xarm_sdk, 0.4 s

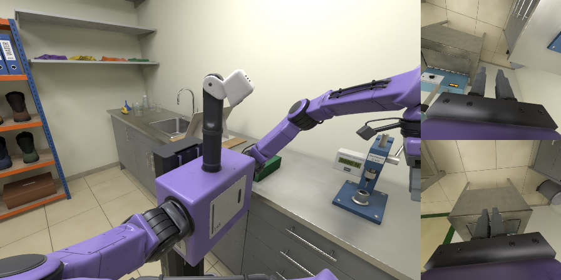R 477 -261 133, 25 -1 -97, 0 100 -1, 9. L 527 100 344, 26 0 -97, 0 100 0, 24. Base. Camera 403 -424 579, -60 71 -37, 76 65 2
right.set_servo_cartesian([477.4, -261.4, 133.2, -179.6, 14.7, -179.9])
right.set_gripper_position(85)
left.set_servo_cartesian([526.8, 100.1, 343.9, 179.9, 14.9, -179.8])
left.set_gripper_position(218)
base.move(0.0, 0.0, 0.0)

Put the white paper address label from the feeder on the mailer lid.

right.set_servo_cartesian([474.9, -261.5, 134.5, -179.6, 14.9, -179.9])
right.set_gripper_position(88)
left.set_servo_cartesian([523.7, 99.8, 345.4, 179.9, 15.1, -179.8])
base.move(-65.0, 0.3, -0.5)
